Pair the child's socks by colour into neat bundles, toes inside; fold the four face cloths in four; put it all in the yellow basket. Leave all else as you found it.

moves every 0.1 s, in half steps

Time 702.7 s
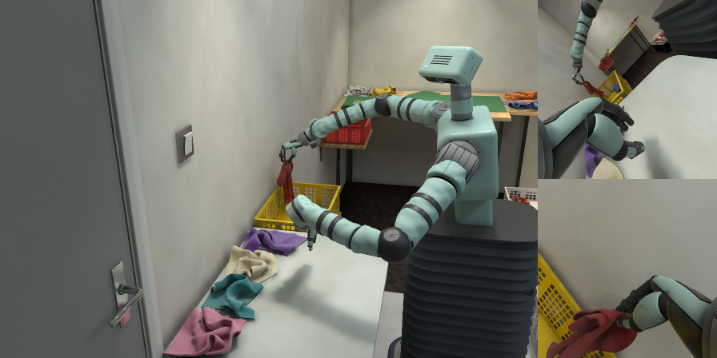C521 R513686770475597503404475513001t509529605i519540605m504545606e616624759 L528699610502600509479509403029t513481605i518440605m503440605e575663539

hold
hold
R504496498
hold
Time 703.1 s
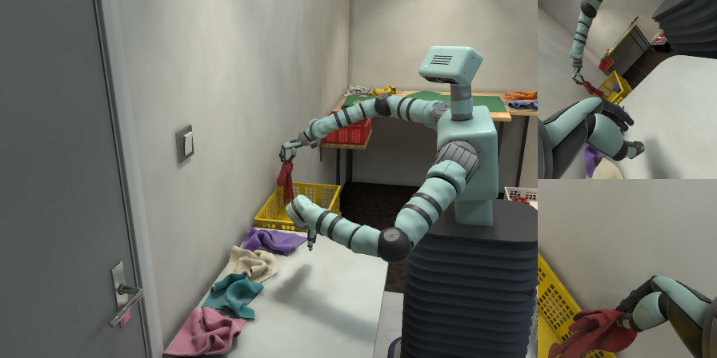C521 R513686770475597503404475513001t509529605i519540605m504545606e616624759 L528699610502600509479509403029t513481605i518440605m503440605e575663539

hold
hold
R504496498
hold
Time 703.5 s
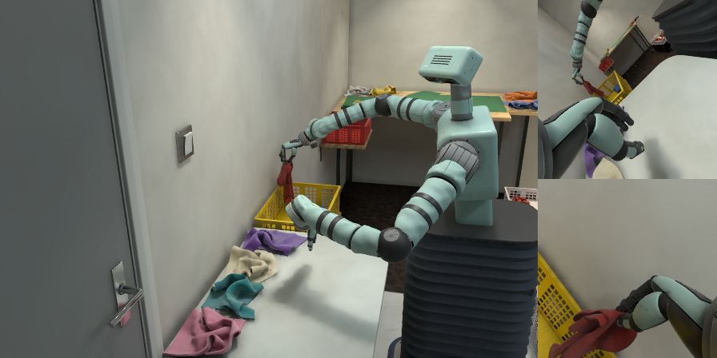C521 R513686770475597503404474513001t509529605i519540605m504545606e616624759 L528699610502600509479509403029t513481605i518440605m503440605e575663539

hold
R504494498 L502496500
L502494500
R504494498e496498502 Le492508499
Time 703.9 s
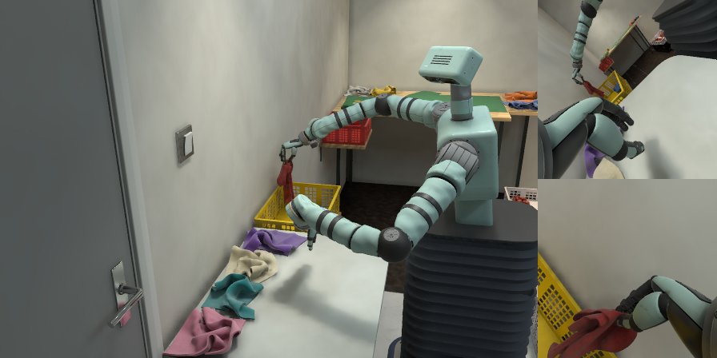C521 R513685770475597503404474512001t509529605i519540605m504545606e616624759 L528699611502600509479509403029t513481605i518440605m503440605e575663539

Re499502506 Le489514493
R502496498e501510510 Le487516491
Re503510512 Le485516492
Re503514514 Le485520492
